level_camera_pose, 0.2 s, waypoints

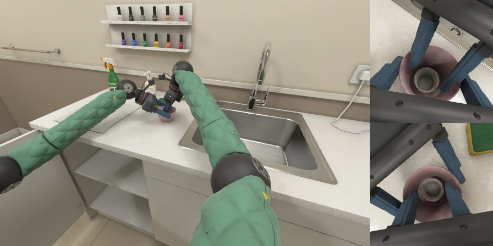R -85 363 726, -38 92 11, 27 0 96, 46. L -83 371 725, 81 57 15, 18 0 -98, 92. Camera 1328, 1 52 86, 100 -2 0
R479591431462592511527500596046 L479593431581557515518500402092

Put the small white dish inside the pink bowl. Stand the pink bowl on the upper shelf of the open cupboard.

R481580430461591511527500596046 L479593431581557515518500402086
